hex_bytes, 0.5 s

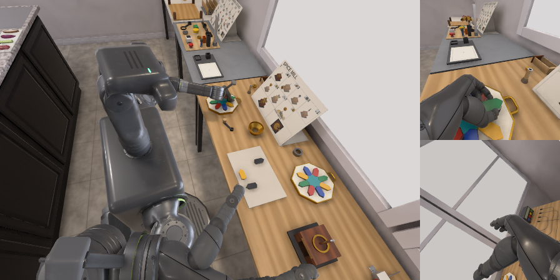R 90 258 46, 79 -3 61, 61 2 -79, 96, tips 15 -12 123, 21 106 124, 4 106 125, -13 107 122, -28 104 102. L 183 828 928, 60 79 14, 23 0 -97, 11, tips 16 -29 124, 16 -65 125, 7 -45 63, -10 -43 56, -22 -42 51. Base. Camera 1695, 5 82 58, 100 -6 0

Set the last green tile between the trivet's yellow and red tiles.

8008008008008008000008008008008008008008008008008008008008008008007DC8058477EE804816FFF800800800800800800800800800800800800800800800800800800
